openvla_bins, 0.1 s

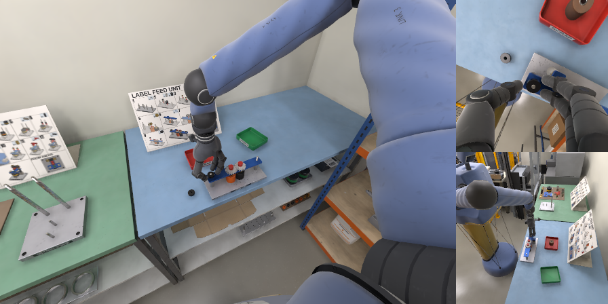R -72 83 728, 0 72 69, 67 -51 53, 34, tips 0 -29 177, 15 28 178, -15 28 178. Base. Camera 673, 0 -72 -70

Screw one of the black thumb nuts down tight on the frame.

129 128 128 128 123 123 57 128 128 128 128 128 128 128 128 128 128 128 128
